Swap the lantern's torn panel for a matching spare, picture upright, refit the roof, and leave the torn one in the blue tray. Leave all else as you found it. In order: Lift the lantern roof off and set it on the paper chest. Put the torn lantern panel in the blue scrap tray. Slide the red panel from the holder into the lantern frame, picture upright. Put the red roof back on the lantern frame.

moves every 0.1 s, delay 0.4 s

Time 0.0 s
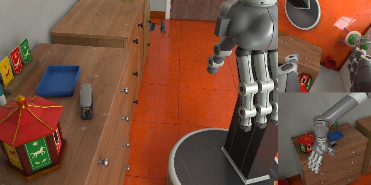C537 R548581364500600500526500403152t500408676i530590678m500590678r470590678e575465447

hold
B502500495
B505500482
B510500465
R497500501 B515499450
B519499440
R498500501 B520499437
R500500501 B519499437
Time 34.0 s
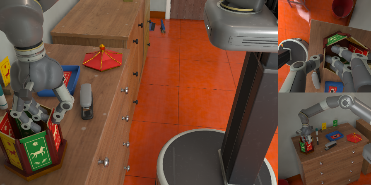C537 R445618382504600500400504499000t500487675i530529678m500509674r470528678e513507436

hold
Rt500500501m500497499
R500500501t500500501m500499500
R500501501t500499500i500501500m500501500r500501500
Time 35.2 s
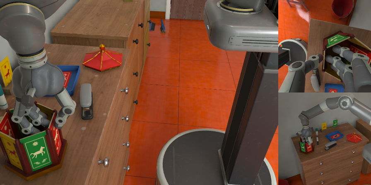C537 R445621382504600500400504499007t500483675i530533678m500513674r470533678e513508436

R504471528500500501500t500498500i500494500m500502501r500494500e509472522
R506486540i500495500
R506499548500499501500m500501500
R506507551500500501500
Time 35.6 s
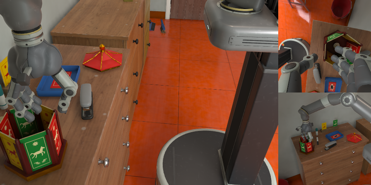C537 R445607384504600500400504499041t500467676i530539678m500531678r470538678e516502438

R507509550500500501500
R507509550501500502500
R507509550
R507509550500500501500
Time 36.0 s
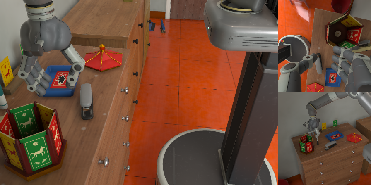C537 R447602403501600499400501498044t500465676i530533678m500532678r470533678e520489449

R507509550500500501500
R507508550500500502500
R507509550
R507509550501500501500
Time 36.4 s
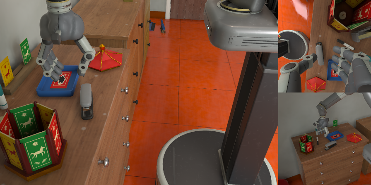C537 R450607425499600500400499499044t500465676i530533678m500533678r470533678e524482460

R506509551501500502500
R506509551
R507509550500500501500
R506509550500500502500
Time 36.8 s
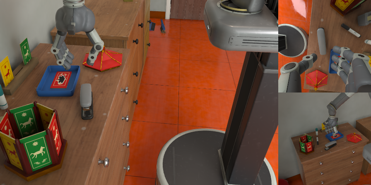C537 R453611447496600499400496498044t500465676i530533678m500533678r470533678e526477470

R507509551
R507509550500501501500
R507510550500500502500
R507510550
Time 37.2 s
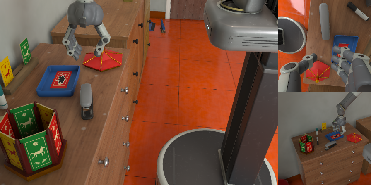C537 R456615470494600500400494498044t500465676i530533678m500533678r470533678e528475479

R507509550500500501500
R506508547500501502500
R505507542
R504505531501500501500
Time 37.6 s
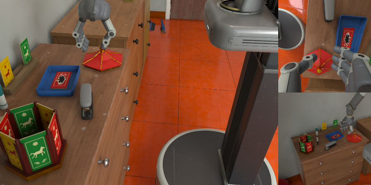C537 R459619492491600499400491498044t500465676i530533678m500533678r470533678e529474490

R502504520
R501502509
hold
hold
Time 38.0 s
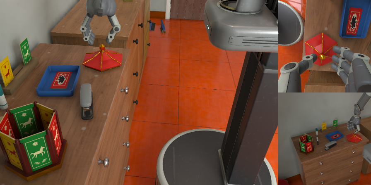C537 R461622512489599499401489499044t500465676i530533678m500533678r470533678e529476501

R501505500
R501512500t500504499i500498500m500498500r500498500
R500517499t500502500
R499519499t500505499i500498500r500497500
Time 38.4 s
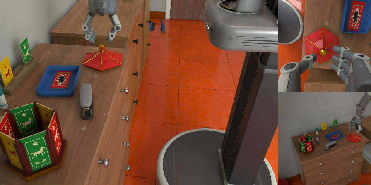C537 R462623516489599500401489498044t500465676i530533678m500533678r470533678e529477504

R500517500t500499500i500501500m500501500r500499500
R501513500t500500501i500499500m500499500
R500507500
Rm500499500
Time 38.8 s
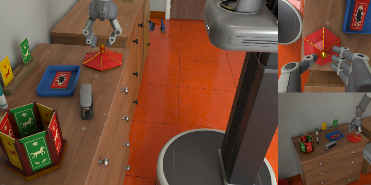C537 R462629516489599500401489499041t500467675i530531678m500531678r470531678e526479504

hold
hold
Rt500509500m500496501
hold
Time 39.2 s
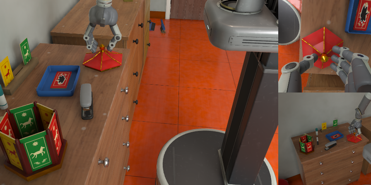C537 R462634516489599500401489499040t500467676i530531678m500531678r470530678e523482505

Rt500509499
Rm500496501
Rm500496501
Rt500502500
Rm500496500
Rm500495500
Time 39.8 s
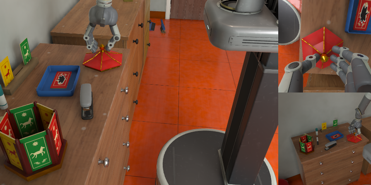C537 R462634516489599500401489499029t500475676i530530678m500527679r470530678e523482505

Rm500495500
Rt500501500m500495500
Rm500495499
Rt500502499m500494499
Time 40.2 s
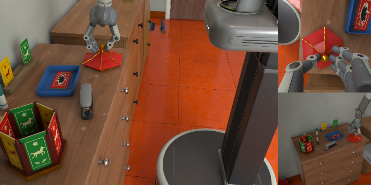C537 R462634516489599500401489499023t500477676i530530678m500523680r470530678e523482505

R501499500
R501492499t500503498
R499482497
R497471489t500504498
R495465479
R492469466
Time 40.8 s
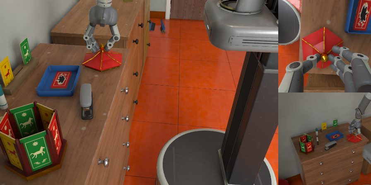C537 R462633516489599500401489499020t500477676i530530678m500520680r470530678e523482505

R489477455
R487483451500500500500
R487484450
R488484450
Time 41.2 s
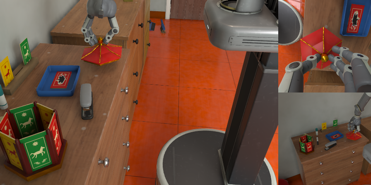C537 R461622511489599500401489499019t500477675i530530678m500520680r470530678e529476500

R488485450
R487485450
R488484449
R488484449
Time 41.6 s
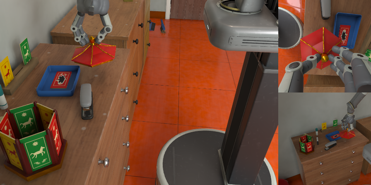C537 R456613490488599500401488499019t500477675i530530678m500520680r470530678e531472489

R488485450
R488485450
R488485450
R488484450
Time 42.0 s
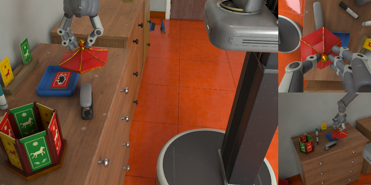C537 R450606467489599500401489499019t500477675i530530678m500520680r470530678e532472479

R487485450
R487485450
R488485450
R488484450
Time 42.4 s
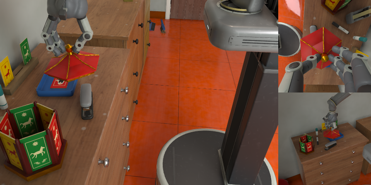C537 R445599445489599500401489499019t500477675i530530678m500520680r470530678e530474470

R488484450
R487485450
R487486450
R488490450
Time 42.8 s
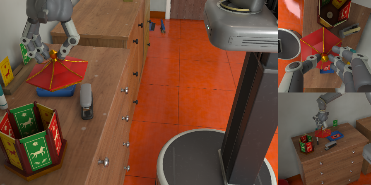C537 R440593422489599500401489499019t500477675i530530678m500520681r470530678e527479460

R489497454
R491511464
R494524476
R497525489
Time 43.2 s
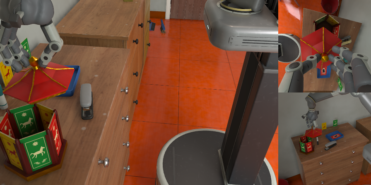C537 R434586400489599500401489499019t500477675i530530678m500520681r470530678e522487449

R498519497
R500510500
hold
hold
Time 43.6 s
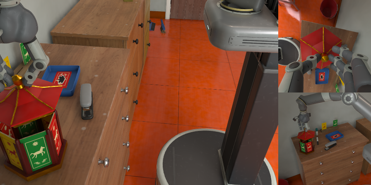C537 R430590383489599501401489498019t500477675i530530678m500520681r470530678e517500439

hold
hold
hold
R500503500499500504500
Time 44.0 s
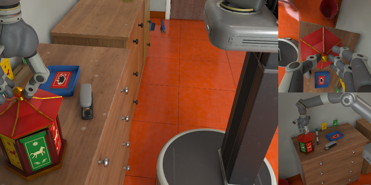C537 R430596382489599500401489498019t500477675i530530678m500520681r470530678e516502438

R500506500499500506500
R501508501500500505500
R500510500
R500510500
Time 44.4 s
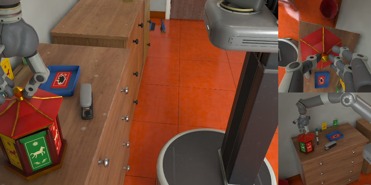C537 R430596382488599500401488498019t500477675i530530678m500520681r470530678e516502438

R500508501
R501504501
hold
R500500500
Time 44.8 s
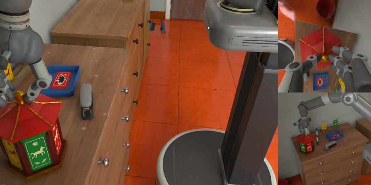C537 R430599382482598499402482499019t500477675i530530678m500520681r470530678e518499438

hold
Rt500500501m500496499
R500500500t500500501m500499500
R500501500t500499500i500501500m500501500r500501500
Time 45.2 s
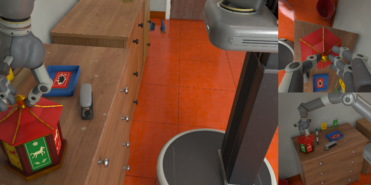C537 R430602382482598499402482499019t500477675i530530678m500520681r470530678e517500438

Rt500499499i500503500m500502500r500503500
Rt500497499i500504500m500504499r500504500
Rt500495500i500505500m500505500r500505500
R500498501t500486500i500512500m500517498r500511500
R500491500t500487500i500509500m500516498r500508500
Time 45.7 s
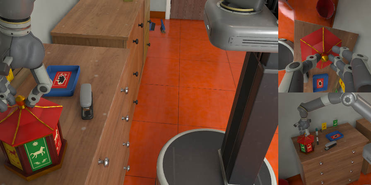C537 R430602382482598499402482499021t500476676i530530678m500520681r470530678e517500438

R501483500t500489500i500504500m500512498r500504500
R504475502i500498500m500505499r500498500
R508470505i500496500
R518474511
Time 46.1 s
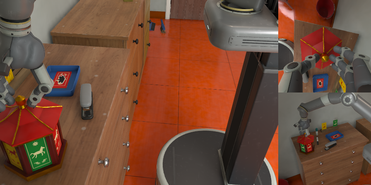C537 R430602382482598499402482499032t500471675i530536678m500527680r470536678e517500438

R528481517m500499500
R534487520r500499500
R533490519
R525494514
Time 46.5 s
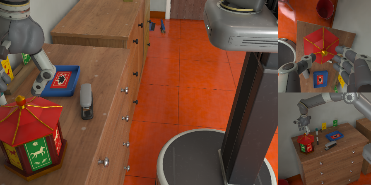C537 R432592383482598499402482499054t500461675i530540678m500538678r470539678e521495440

R516496509
R507499505
R502500502
R500500500
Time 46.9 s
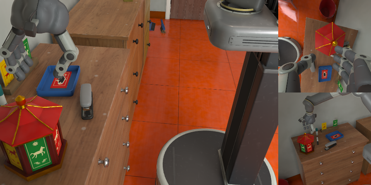C537 R445585391481598499402481499054t500461675i530538678m500538678r470538678e531481447

hold
hold
hold
hold
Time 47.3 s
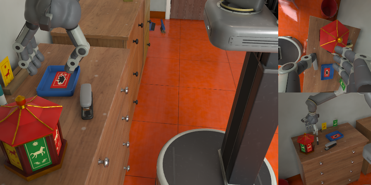C537 R449584394482598499402482499054t500461675i530538678m500538678r470538678e535477449

hold
hold
hold
hold
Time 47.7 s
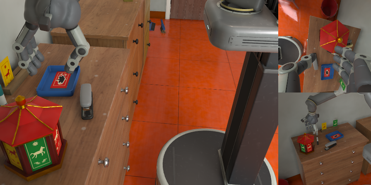C537 R449584394482598499402482499054t500461675i530538678m500538678r470538678e535478449

hold
hold
hold
hold
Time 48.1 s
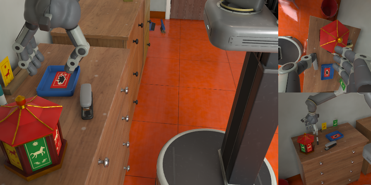C537 R449584394482598499402482499054t500461675i530538678m500538678r470538678e535478449

done
